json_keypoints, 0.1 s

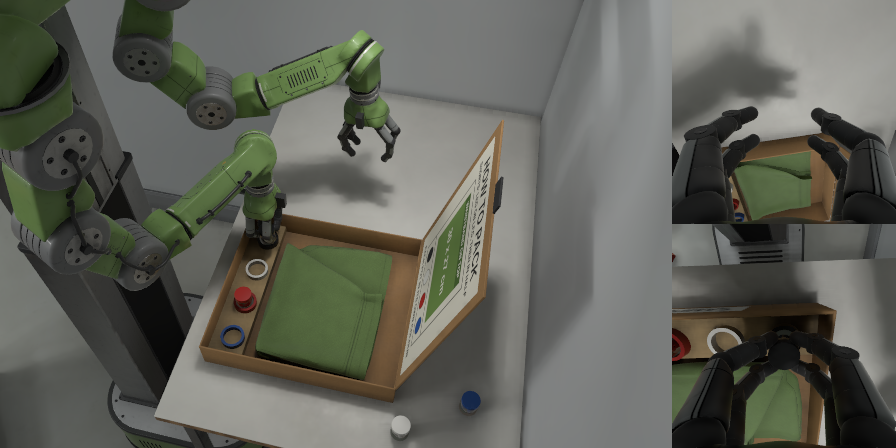R 230 115 68, 0 0 -100, 1 100 0, 12, tips 19 -14 146, 18 14 146, -18 14 146, -18 -14 146. L 424 309 181, 12 0 -99, 99 -11 12, 59, tips 19 38 147, 18 -37 146, -18 -37 147, -18 37 147. Base. Camera 575 -666 1220, -14 58 -80, 97 23 0
{"right": {"points": [229.8, 115.4, 188.2, 229.5, 99.3, 68.2, 229.9, 131.0, 68.2], "thumb": [19.0, -13.5, 145.9], "index": [18.4, 14.2, 146.1], "middle": [-18.4, 14.2, 145.7], "ring": [-18.4, -13.6, 146.1]}, "left": {"points": [409.1, 308.9, 299.6, 462.6, 304.5, 185.4, 385.0, 312.8, 175.7], "thumb": [18.7, 37.5, 146.6], "index": [18.4, -37.1, 146.4], "middle": [-18.4, -37.2, 146.7], "ring": [-18.4, 37.5, 146.6]}, "base": [0.0, 0.0, 0.000]}

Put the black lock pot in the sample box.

{"right": {"points": [230.0, 114.6, 183.3, 229.7, 104.5, 63.3, 230.0, 124.5, 63.3], "thumb": [18.5, -3.2, 141.4], "index": [20.4, -0.8, 140.0], "middle": [-16.4, -0.8, 139.7], "ring": [-16.4, 2.4, 139.1]}, "left": {"points": [409.1, 308.8, 299.6, 462.4, 304.4, 185.3, 385.3, 312.7, 175.7], "index": [18.4, -36.8, 146.4], "middle": [-18.4, -37.8, 146.6], "ring": [-18.4, 37.1, 146.5]}, "base": [-0.1, 0.0, 0.000]}
